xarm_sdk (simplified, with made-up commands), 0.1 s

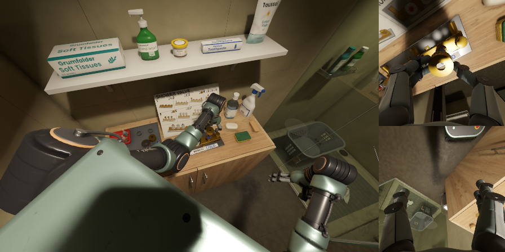R 462 -258 1013, 0 0 -100, 0 100 0, 126, tips 0 -75 146, 12 74 147, -12 74 147. L 575 177 974, 0 0 -100, 29 -96 0, 39, tips 0 28 145, 12 -29 147, -12 -28 147. Base. Head 32 54. Camera 117 38 1661, 50 31 -81, 53 -85 0
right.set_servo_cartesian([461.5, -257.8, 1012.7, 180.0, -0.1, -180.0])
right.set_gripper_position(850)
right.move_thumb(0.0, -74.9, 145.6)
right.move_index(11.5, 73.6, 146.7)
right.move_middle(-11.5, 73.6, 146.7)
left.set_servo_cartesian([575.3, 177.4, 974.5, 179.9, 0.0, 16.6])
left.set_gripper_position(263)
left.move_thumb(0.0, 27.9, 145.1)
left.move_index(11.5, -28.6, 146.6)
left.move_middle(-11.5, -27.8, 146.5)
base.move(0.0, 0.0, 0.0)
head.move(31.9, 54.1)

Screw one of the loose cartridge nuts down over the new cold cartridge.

right.set_servo_cartesian([461.5, -258.0, 1012.6, 180.0, -0.1, -180.0])
left.set_servo_cartesian([575.1, 177.3, 971.2, 179.9, 0.0, 16.6])
left.set_gripper_position(162)
left.move_thumb(0.0, 7.7, 138.3)
left.move_index(11.5, -11.0, 142.2)
left.move_middle(-11.5, -11.3, 142.3)
base.move(0.1, 0.0, 0.0)
